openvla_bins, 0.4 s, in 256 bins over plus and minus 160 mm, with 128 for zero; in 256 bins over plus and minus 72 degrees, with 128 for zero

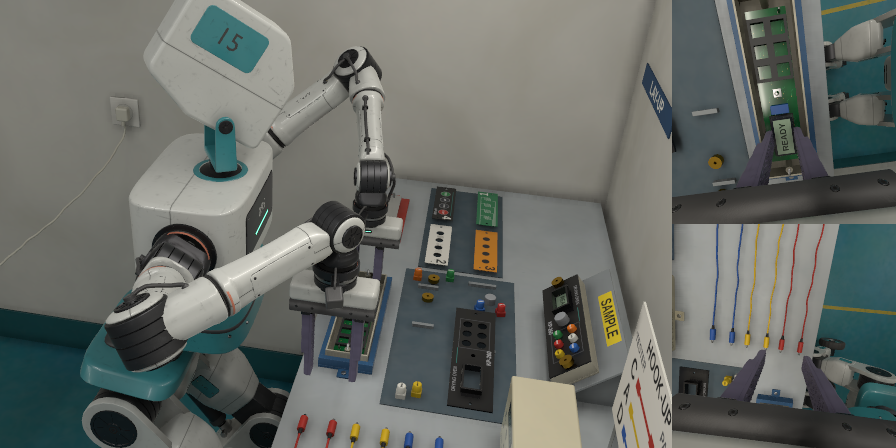R -8 229 1244, -4 87 49, -98 -13 13, 60. L 59 134 1627, -4 87 50, -98 -13 14, 33. Base. Camera 955, 5 -87 -50

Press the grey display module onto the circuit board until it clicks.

128 128 128 128 128 128 120 129 117 122 128 128 128 47 128 128 128
